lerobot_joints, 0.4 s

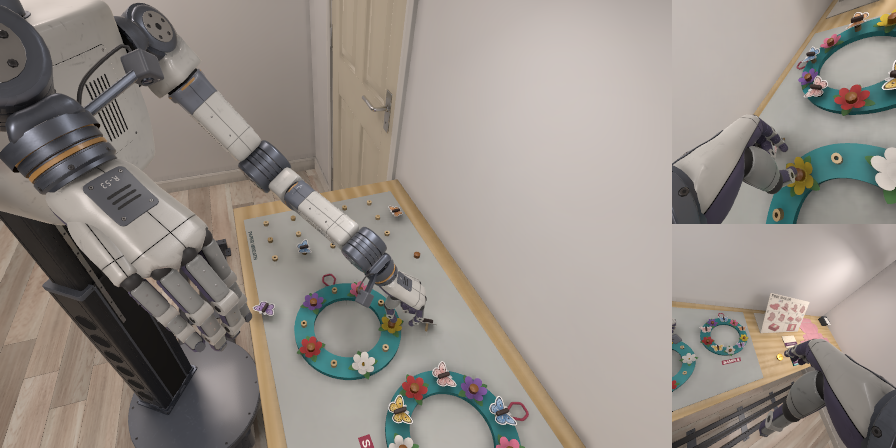R joints 95 58 -67 132 -107 105 -101, 448 -221 506, 0 0 -100, 98 -21 0, 96, tips 15 -12 123, 21 106 124, 4 106 125, -13 107 122, -28 104 102. L joints 33 10 -39 62 3 -55 43, 650 118 51, 0 -1 -100, -100 -9 0, 14, tips 15 -27 124, 15 -68 126, 6 -43 73, -10 -40 66, -21 -40 59. Torso joints 890. Base. Camera 649 -390 800, -22 70 -68, 95 30 0
{"right_j1.pos": 94.7, "right_j2.pos": 58.1, "right_j3.pos": -66.7, "right_j4.pos": 132.2, "right_j5.pos": -107.5, "right_j6.pos": 104.5, "right_j7.pos": -100.9, "right_grip.pos": 100, "right_thumb_x.pos": 14.9, "right_thumb_y.pos": -12.0, "right_thumb_z.pos": 123.1, "right_index_x.pos": 21.1, "right_index_y.pos": 105.7, "right_index_z.pos": 124.2, "right_middle_x.pos": 3.9, "right_middle_y.pos": 106.3, "right_middle_z.pos": 125.3, "right_ring_x.pos": -12.5, "right_ring_y.pos": 106.7, "right_ring_z.pos": 121.6, "right_little_x.pos": -28.1, "right_little_y.pos": 104.4, "right_little_z.pos": 102.2, "left_j1.pos": 32.5, "left_j2.pos": 9.5, "left_j3.pos": -39.4, "left_j4.pos": 62.3, "left_j5.pos": 3.1, "left_j6.pos": -54.9, "left_j7.pos": 42.7, "left_grip.pos": 14, "left_thumb_x.pos": 14.9, "left_thumb_y.pos": -26.7, "left_thumb_z.pos": 124.1, "left_index_x.pos": 15.1, "left_index_y.pos": -67.7, "left_index_z.pos": 125.9, "left_middle_x.pos": 6.2, "left_middle_y.pos": -42.9, "left_middle_z.pos": 73.4, "left_ring_x.pos": -10.1, "left_ring_y.pos": -39.9, "left_ring_z.pos": 66.0, "left_little_x.pos": -21.4, "left_little_y.pos": -39.6, "left_little_z.pos": 59.0, "t1.pos": 890.3, "forward.pos": 0.0, "left.pos": 0.0, "turn_left.pos": 0.0}

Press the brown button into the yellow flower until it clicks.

{"right_j1.pos": 94.7, "right_j2.pos": 58.1, "right_j3.pos": -66.7, "right_j4.pos": 132.0, "right_j5.pos": -107.5, "right_j6.pos": 104.6, "right_j7.pos": -101.0, "right_grip.pos": 100, "right_thumb_x.pos": 14.9, "right_thumb_y.pos": -12.0, "right_thumb_z.pos": 123.1, "right_index_x.pos": 21.1, "right_index_y.pos": 105.6, "right_index_z.pos": 124.3, "right_middle_x.pos": 3.9, "right_middle_y.pos": 106.3, "right_middle_z.pos": 125.3, "right_ring_x.pos": -12.6, "right_ring_y.pos": 106.7, "right_ring_z.pos": 121.6, "right_little_x.pos": -28.2, "right_little_y.pos": 104.3, "right_little_z.pos": 102.2, "left_j1.pos": 32.2, "left_j2.pos": 10.2, "left_j3.pos": -39.1, "left_j4.pos": 64.7, "left_j5.pos": 3.4, "left_j6.pos": -57.0, "left_j7.pos": 42.4, "left_grip.pos": 17, "left_thumb_x.pos": 15.6, "left_thumb_y.pos": -24.2, "left_thumb_z.pos": 125.1, "left_index_x.pos": 15.1, "left_index_y.pos": -68.7, "left_index_z.pos": 125.9, "left_middle_x.pos": 6.2, "left_middle_y.pos": -43.0, "left_middle_z.pos": 73.7, "left_ring_x.pos": -10.2, "left_ring_y.pos": -40.0, "left_ring_z.pos": 65.8, "left_little_x.pos": -21.3, "left_little_y.pos": -38.6, "left_little_z.pos": 59.6, "t1.pos": 889.8, "forward.pos": 0.1, "left.pos": -0.1, "turn_left.pos": 0.0}
